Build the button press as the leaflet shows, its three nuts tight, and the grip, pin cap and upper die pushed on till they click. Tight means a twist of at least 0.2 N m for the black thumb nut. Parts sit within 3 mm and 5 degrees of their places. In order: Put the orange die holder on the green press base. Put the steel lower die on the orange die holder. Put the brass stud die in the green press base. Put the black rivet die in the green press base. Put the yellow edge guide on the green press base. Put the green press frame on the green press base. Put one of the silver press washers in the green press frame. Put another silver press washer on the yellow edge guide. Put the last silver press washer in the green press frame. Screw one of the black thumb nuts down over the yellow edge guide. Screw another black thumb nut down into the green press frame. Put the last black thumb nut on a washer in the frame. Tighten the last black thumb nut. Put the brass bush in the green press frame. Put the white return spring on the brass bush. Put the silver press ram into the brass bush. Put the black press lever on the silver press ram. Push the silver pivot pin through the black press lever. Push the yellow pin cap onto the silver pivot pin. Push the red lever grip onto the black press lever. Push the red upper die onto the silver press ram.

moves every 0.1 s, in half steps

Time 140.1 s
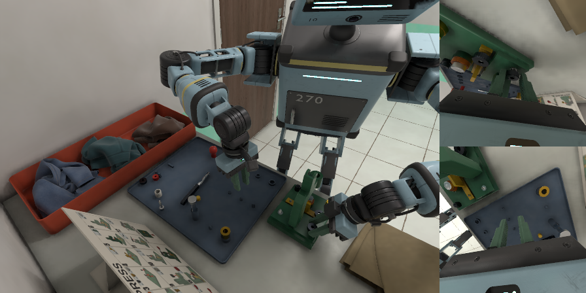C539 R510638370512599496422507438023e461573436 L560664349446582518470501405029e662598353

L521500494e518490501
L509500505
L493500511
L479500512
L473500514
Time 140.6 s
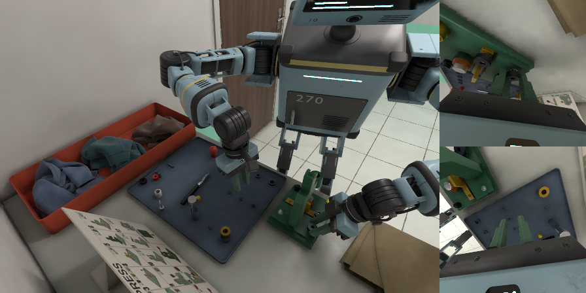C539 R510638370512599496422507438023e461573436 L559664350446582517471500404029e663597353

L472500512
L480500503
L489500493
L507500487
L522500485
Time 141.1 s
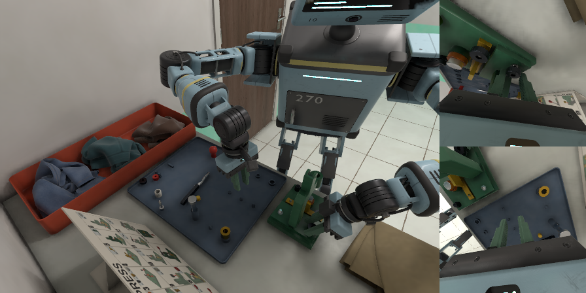C539 R510638370512599496422507438023e461573436 L557664350446582517470501404029e659598353

L530500483
L529500485
L521500494
L508500507e510492500
L494500512e495490497
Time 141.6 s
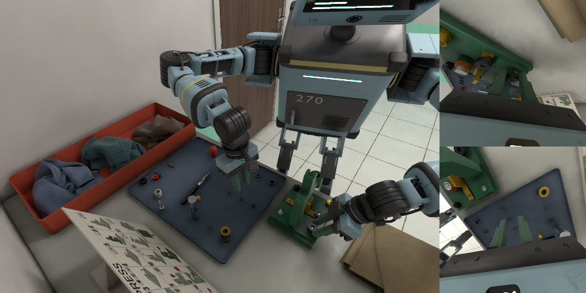C539 R510638370512599496422507438023e461573436 L562665349446582517471500404029e665597353

L480500511
L471500515
L470500514
L478500502
L491500492
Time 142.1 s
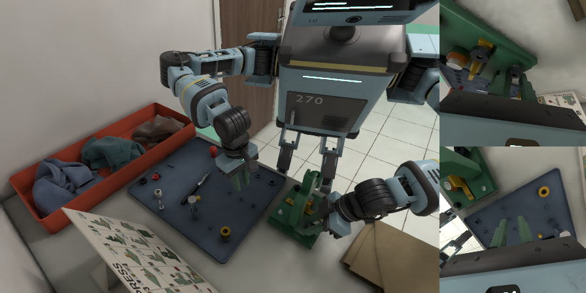C539 R510638370512599496422507438023e461573436 L556665351446582517471500404029e659597352

L507500487
L523500484
L529500482
L529500485
L521500494
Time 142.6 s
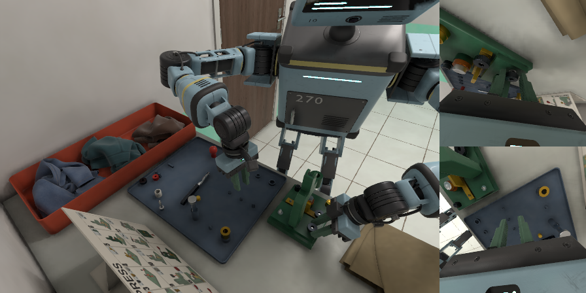C539 R510638370512599496422507438023e461573436 L561665349446582517470501404029e664598353

L509498505
L494500512
L480500511e479494496
L472502512e471494495
L470502514
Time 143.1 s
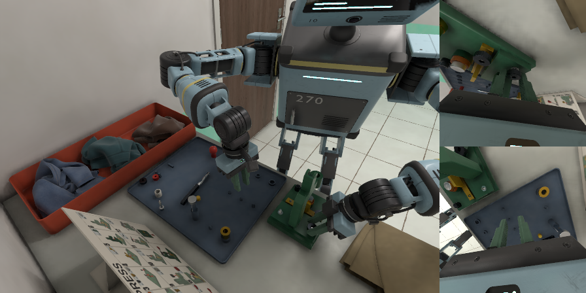C539 R510638370512599496422507438023e461573436 L557665351446582517471500404029e661597352

L481500502
L491498492
L507500487
L522500485
L529500482
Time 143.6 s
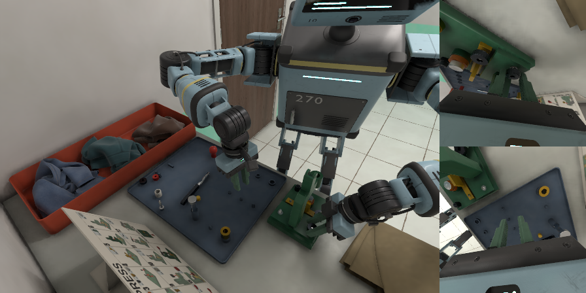C539 R510638370512599496422507438023e461573436 L558665350446582517470501405029e661598353

L529500485
L522500495
L511500504
L493502511
L479500512
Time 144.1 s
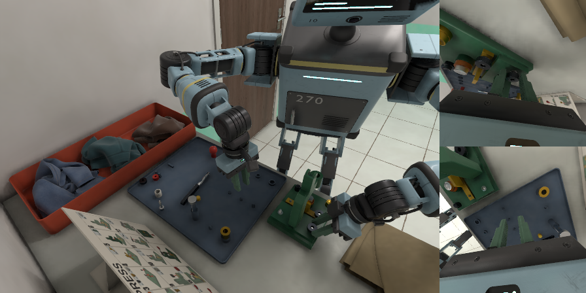C539 R510638370512599496422507438023e461573436 L561665350446582516471500404029e664598353

L470500514
L470500514e472496497
L481500502
L491500492
L507500487
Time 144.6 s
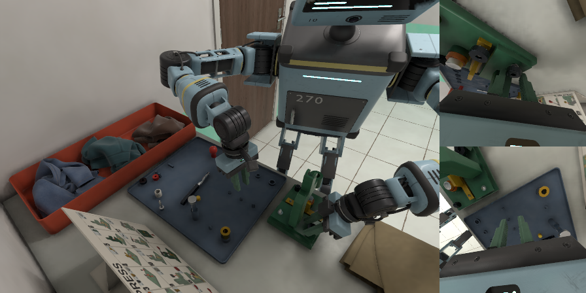C539 R510638370512599496422507438023e461573436 L556665351446582517470501405029e659597352

L522500485
L529500482
L529500485
L522500493
L512500506
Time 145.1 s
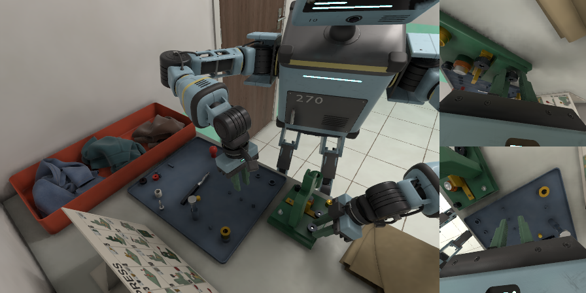C539 R510638370512599496422507438023e461573436 L562665349446582517470500404029e664598353

L505500509
L501500504
hold
hold
L489500509
L476502512
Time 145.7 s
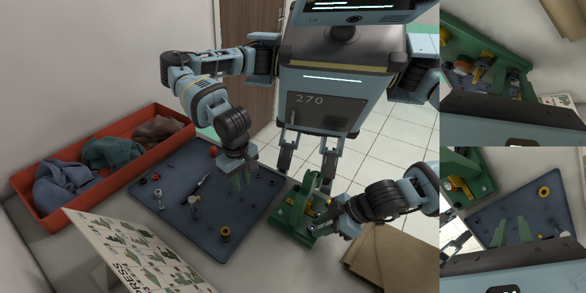C539 R510638370512599496422507438023e461573436 L561665350446582516471500404029e665598353

L468502515e471496495
L472500512
L481500502
L491500492
L507500487
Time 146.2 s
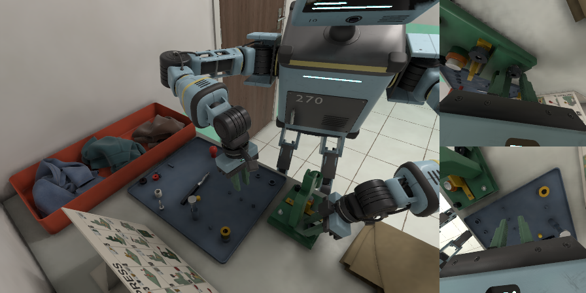C539 R510638370512599496422507438023e461573436 L556665351446582517470501405029e659598352

L520500484
L528500483
L529500485
L522498493
L511498507
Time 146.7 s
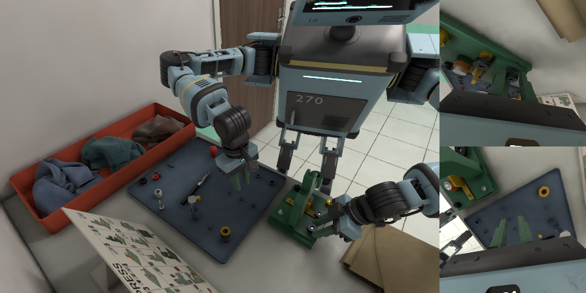C539 R510638370512599496422507438023e461573436 L562665349446582517470500404029e664598353

L494500512
L479502512
L470502514
L472502512e472496497
L481500502
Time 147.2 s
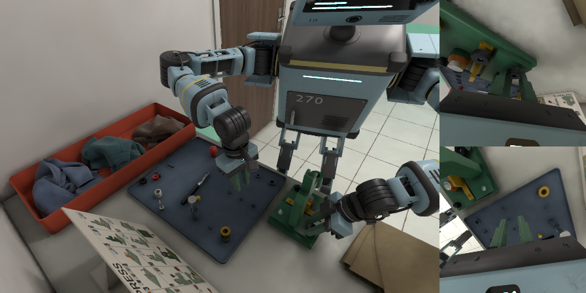C539 R510638370512599496422507438023e461573436 L556665351446582517471500404029e660597352

L491500492
L507500487
L522500485
L529500482
L527500486
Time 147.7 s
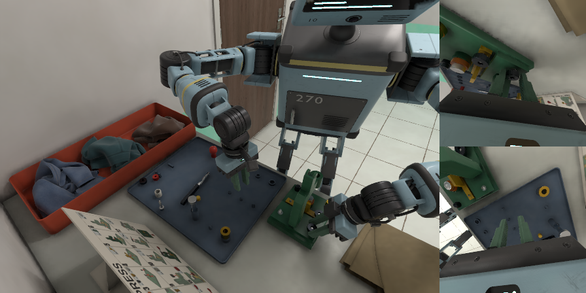C539 R510638370512599496422507438023e461573436 L560665349446582518470501405029e662598353

L521500494
L511500507
L494500512
L479500512
L471500515
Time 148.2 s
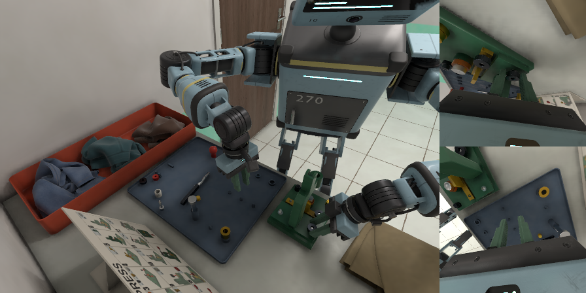C539 R510638369512599496422507438023e461573436 L559665350446582516471500404029e663598353

L471500515
L478500502
L490500490e486498498
L506500485
L522500483
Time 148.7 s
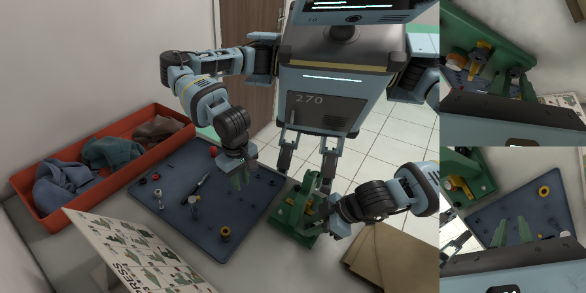C539 R510638370512599496422507438023e461573436 L557665350446582518470501405030e659598353

L529500479
L528500483
L522498493
L511498507
L493500513
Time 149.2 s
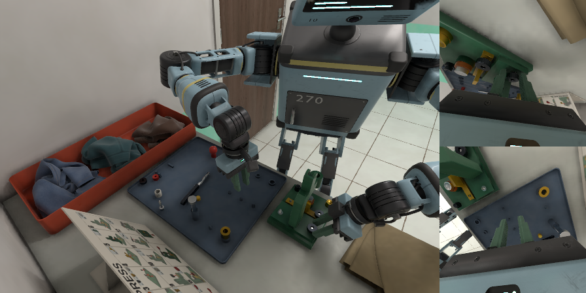C539 R510638370512599496422507438023e461573436 L562665349446582517471500404029e665598353

L480502513
L473502514
L471500515e471496495
L478500502
L490500490
